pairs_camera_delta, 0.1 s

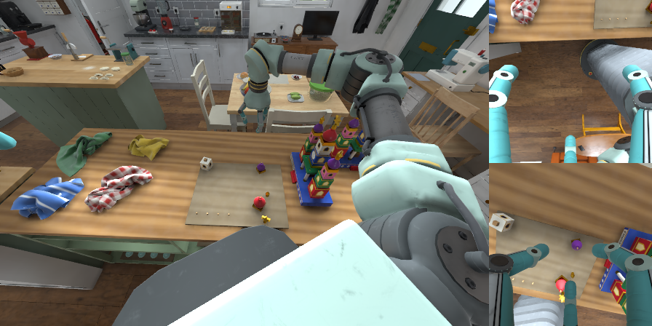R 44 -164 667, -1 57 82, 96 24 -15, 66, tips 0 -41 146, 35 21 147, -35 20 146. L -384 -1 182, 0 65 76, 90 -33 28, 142, tips 0 82 147, 71 -41 147, -71 -41 147. Base. Head -26 49. Camera 671, 0 -65 -76

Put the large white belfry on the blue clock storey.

R: position x=-54 y=+25 z=+21 rotation rx=+0.4 ry=-0.4 rz=+1.0 grip=+1 thumb thumb_x=+0 thumb_y=+0 thumb_z=+0 index index_x=+1 index_y=+0 index_z=+0 middle middle_x=-1 middle_y=+0 middle_z=+0 | L: position x=+0 y=+0 z=+0 | base forward=+0 left=+0 turn_left=+0.0 | head pan=+0.1 tilt=+0.0
